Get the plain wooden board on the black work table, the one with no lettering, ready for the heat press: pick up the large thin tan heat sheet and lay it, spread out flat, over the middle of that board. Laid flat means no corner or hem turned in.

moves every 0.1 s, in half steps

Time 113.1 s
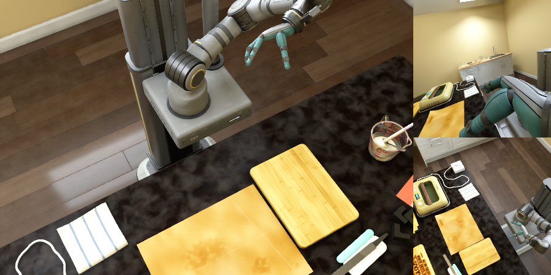C557 R538718450486549414401496514081t513490603i518589604m503590605e528748530

R498500497
R497498495
R492492488
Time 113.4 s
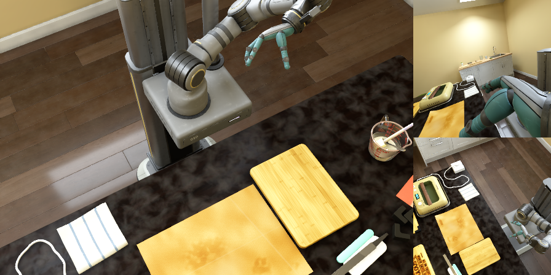C557 R538718450486549414401496514081t513490603i518589604m503590605e528748530

R481484474501500497500
R465472456501500494500e494464490
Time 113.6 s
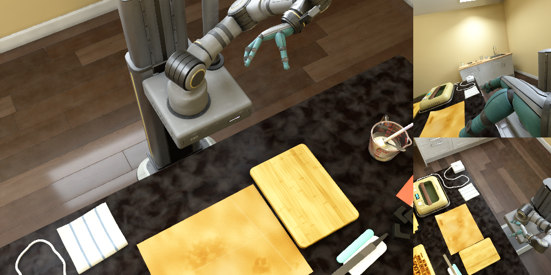C557 R538717449486549414401496514081t513490603i518589604m503590605e528748530

R443462434502498492500e489446486
R423454414503498491500e482428479
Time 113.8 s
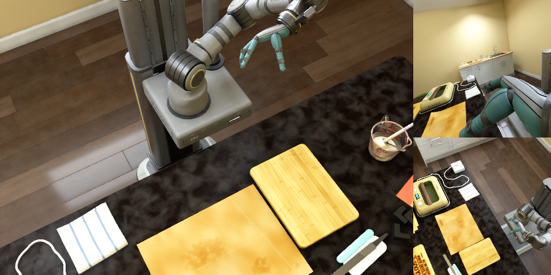C557 R533714444488550414401499513081t513490603i518589604m503590605e528744529

R402452392504498488500e478416469
R382454371507498488500e471406459
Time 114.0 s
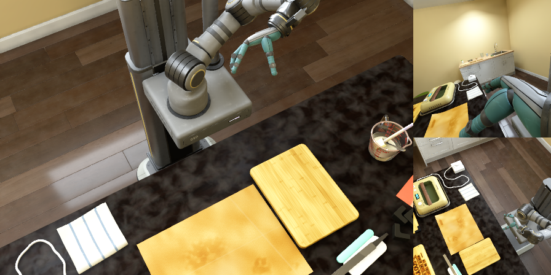C557 R528711439489551415401501513081t513490603i518589604m503590605e526738527

R364466354510494489500e461396451
R355482336515482497500e449392442
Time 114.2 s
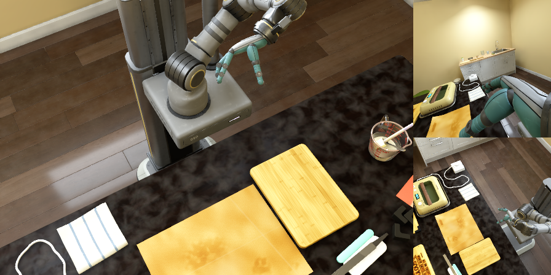C557 R519707429491553416401504512081t513490603i518589604m503590605e524731523

R358504323524462508500
R374528307535436525500
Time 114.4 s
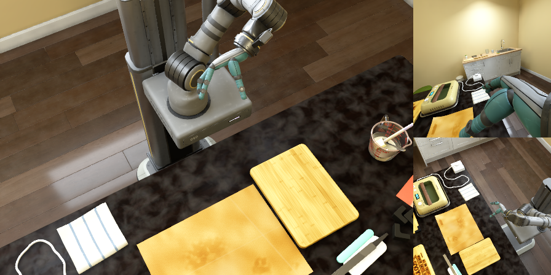C557 R508707416496557418400503507081t513490603i518589604m503590605e520722519

R396556301540412541500e407396422
R418584301539396553500e398404411
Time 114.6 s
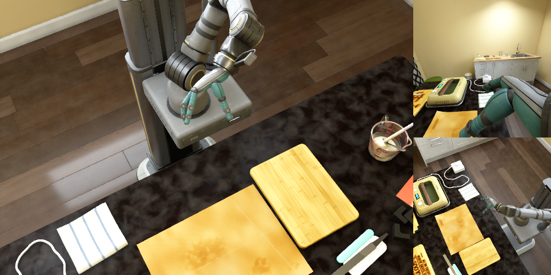C557 R498711398509568428402493481081t513490603i518589604m503590605e513714513

R437612310533388559500e392418403
R454636325524386563500e389432393
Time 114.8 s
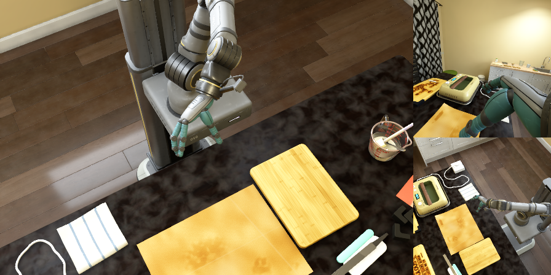C557 R494719385518577438413483453081t513490603i518589604m503590605e505707506

R469656344515388564500e389448386
R486668367506392565500e393464381
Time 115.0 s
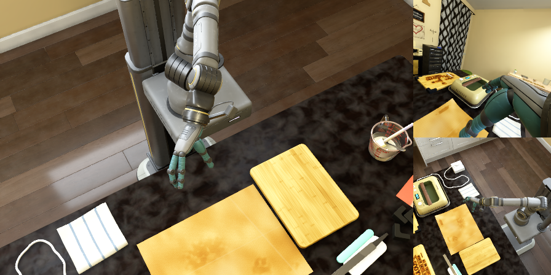C557 R491731373522583448434473430081t513490603i518589604m503590605e497702498

R501674390497398562500
R516674414487406558500
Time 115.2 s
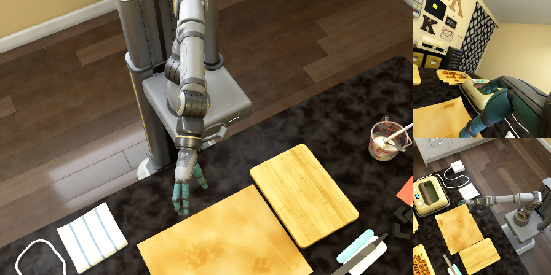C557 R491744365521586454459465416081t513490603i518589604m503590605e489700489

R526668436481416552500
R531656456477426546500
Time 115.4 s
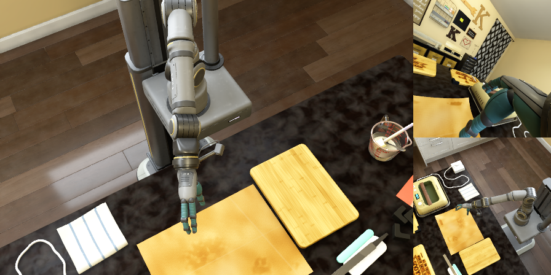C557 R493756360520587454484457411081t513490603i518589604m503590605e482700480

R538640473475436540500e434524404
R536620486474448533500e443528415
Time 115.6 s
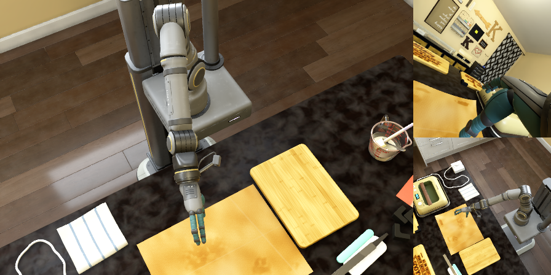C557 R495767358519586452503451413081t513490603i518589604m503590605e477702473

R533600496477458527500e452528429
R526578500480470520500e463524443
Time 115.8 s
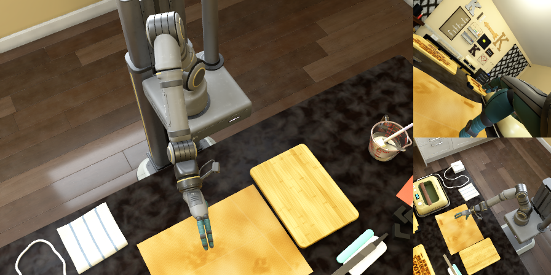C557 R498774358518584449516446417081t513490603i518589604m503590605e473704467

R521556503485478514500e473520458
R514536503489486509500
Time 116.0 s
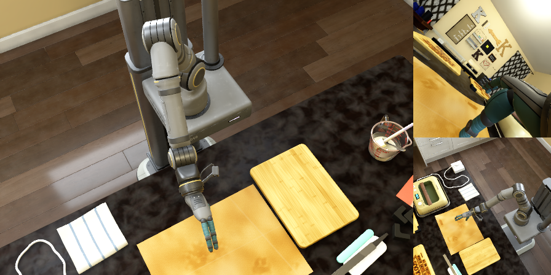C557 R499779358518583447523444421081t513490603i518589604m503590605e471705463

hold
hold
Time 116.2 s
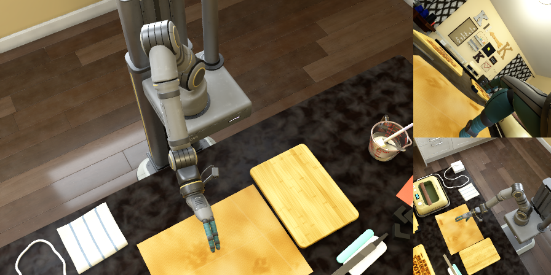C557 R500780358518582445525443422081t513490603i518589604m503590605e470706462

hold
hold
R500516500
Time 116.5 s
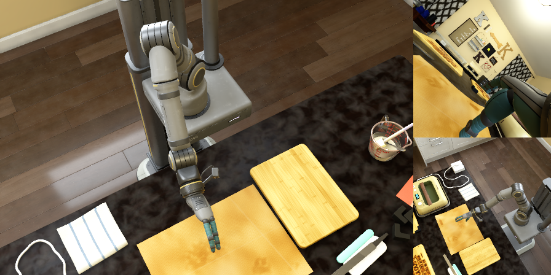C557 R500780358518582445526443422081t513490603i518589604m503590605e469706461

R501530502
R501546502502498499500
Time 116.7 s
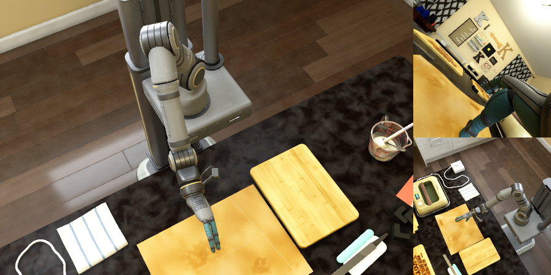C557 R500781358518582445526442422081t513490603i518589604m503590605e469707460

R501552502
R501554502
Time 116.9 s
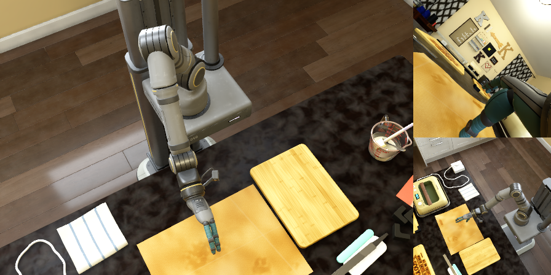C557 R500785358518582446526443422081t513490603i518589604m503590605e468708458

R500552504500498500500
R498538508
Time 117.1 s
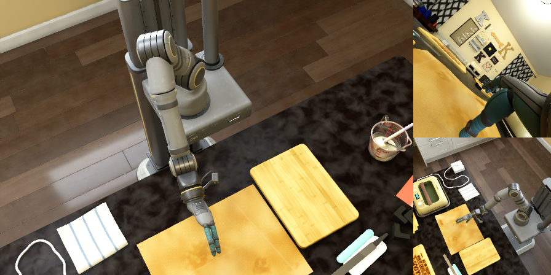C557 R500789359519582446526443422081t513490603i518589604m503590605e467710456

R494522516500496500500
R480510539500488500500
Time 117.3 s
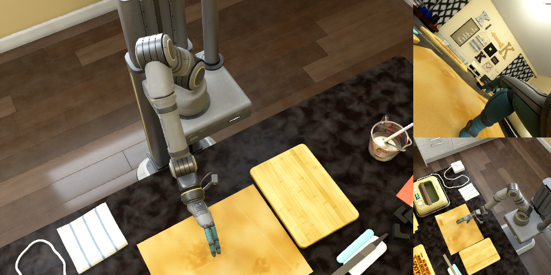C557 R500792359519582446527443423081t513491604i518589604m503590605e466710455

R466506565500478500500
R450504592500470500500t500496499
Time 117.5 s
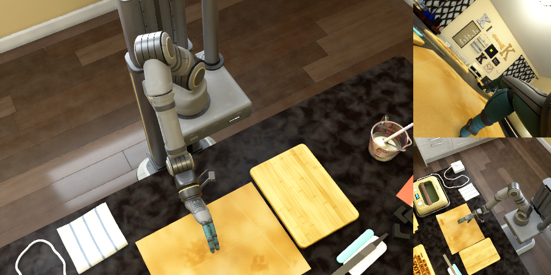C557 R498792363521582446530443424081t513493604i518589604m503590605e465710457

R440504610500464500500
R437504621500462500500t500494498
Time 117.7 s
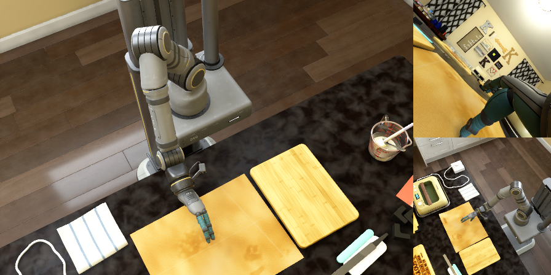C557 R494792370525582448536442427081t513492604i518589604m503590605e463708461

R436506626502460499500t500494498
R436506629502460499500
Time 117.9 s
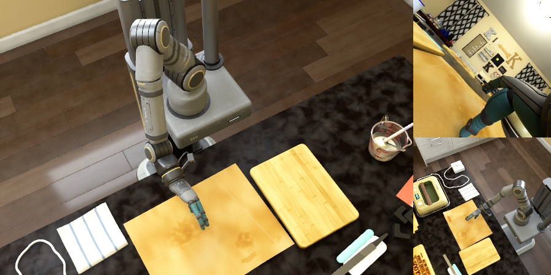C557 R489792379530581450543442431081t513492604i518589604m503590605e463706466

R436506629503460501500t500494498
R434506628503460501500t500493498
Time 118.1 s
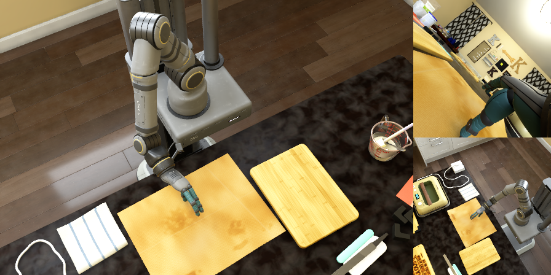C557 R485792389534582453550442435081t512493604i518589604m503590605e463705470

R436506626503460501500t500492497
R441506616502464499500t500491497
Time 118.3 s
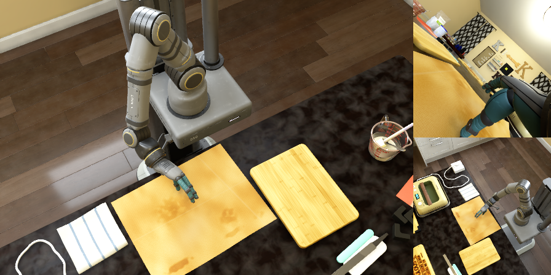C557 R480792398538582457556443441081t512492604i518589604m503590605e463704472

R449504602502468499500t501491497
R464504570
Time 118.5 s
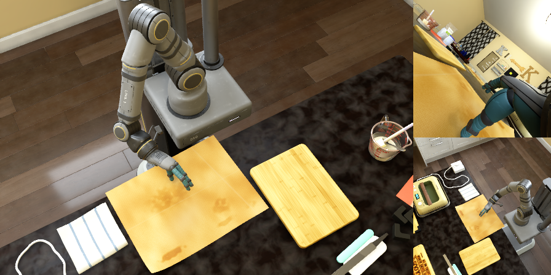C557 R476792407542582461561443445081t511492604i518589604m503590605e462704474

R478506540t502490497
R490506518502494499500
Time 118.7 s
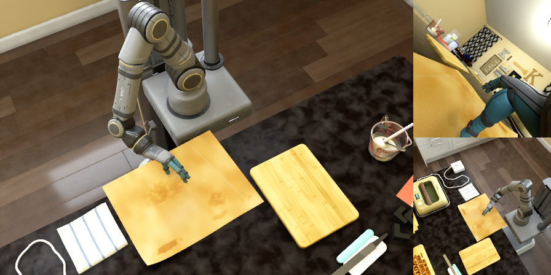C557 R474792411544582463564443448081t511491604i518589604m503590605e461704475

Rt503490497
hold
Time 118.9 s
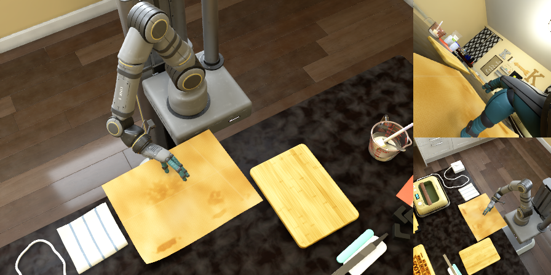C557 R474792412544582464564443449081t511491604i518589604m503590605e461704475

Rt504490496
R499502498t503501500i500498501m500497500
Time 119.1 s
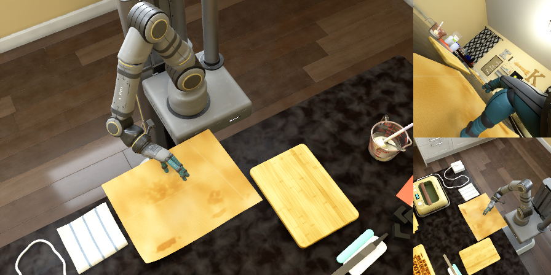C557 R474792412544582464564443449081t511491603i518589604m503590605e461704475

R496486500498502494500t501511501i500492501m500492500
R487468509495506489500t501512501i500489501m500488500
